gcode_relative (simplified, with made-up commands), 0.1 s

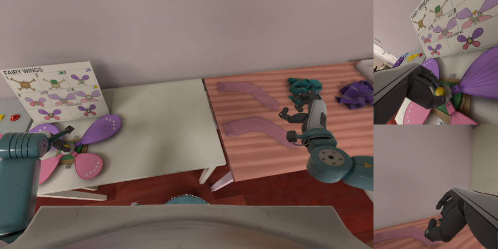R 468 -344 196, 79 20 -57, 55 -64 54, 17, tips 17 25 106, 17 70 108, 6 44 74. L 370 484 49, 1 0 -100, -53 -85 -1, 23, tips 15 -27 125, 24 -65 126, 7 -65 126. Base. Head 0 60. Camera 168 0 575, 50 0 -87, 0 -100 0

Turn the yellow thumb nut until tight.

T1 G91 G1 X0.0 Y0.0 Z0.0 A0.0 B0.0 C0.0 S17.1
T2 G91 G1 X-0.9 Y0.1 Z0.2 A0.4 B0.0 C1.7 S4.1
T2 M100 (thumb) 0.0 -1.3 0.2
T2 M100 (index) 0.0 1.5 0.0
T2 M100 (middle) 0.0 1.6 0.0
